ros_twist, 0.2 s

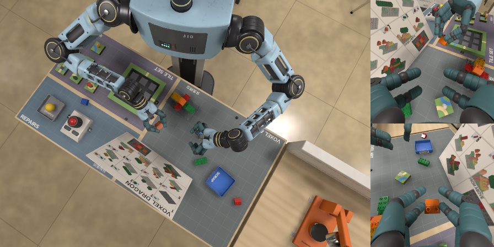R 402 -39 159, 45 56 -70, 78 -62 1, 22, tips 19 -19 131, 19 19 131, -19 21 131, -19 -21 131. L 429 112 181, 6 -77 -64, -100 -9 0, 34, tips 19 25 109, 19 -25 110, -19 -25 110, -19 25 110. Base. Camera 510 110 1115, -15 -4 -99, -20 98 -1

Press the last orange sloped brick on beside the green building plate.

right_twist: {linear: {x: -0.167, y: 0.156, z: -0.028}, angular: {x: 0.03, y: 0.01, z: 0.22}}
right_gripper: {position: 0.022}
right_thumb: {thumb_x: 0.000, thumb_y: 0.000, thumb_z: 0.000}
right_index: {index_x: 0.000, index_y: 0.000, index_z: 0.000}
right_middle: {middle_x: 0.000, middle_y: 0.000, middle_z: -0.005}
right_ring: {ring_x: 0.000, ring_y: 0.005, ring_z: -0.003}
left_twist: {linear: {x: 0.000, y: 0.000, z: 0.000}, angular: {x: 0.00, y: 0.00, z: 0.00}}
left_gripper: {position: 0.034}
left_thumb: {thumb_x: 0.000, thumb_y: 0.000, thumb_z: 0.000}
left_index: {index_x: 0.000, index_y: 0.000, index_z: 0.000}
left_middle: {middle_x: 0.000, middle_y: 0.000, middle_z: 0.000}
left_ring: {ring_x: 0.000, ring_y: 0.000, ring_z: 0.000}
cmd_vel: {linear: {x: 0.000, y: 0.000}, angular: {z: 0.00}}
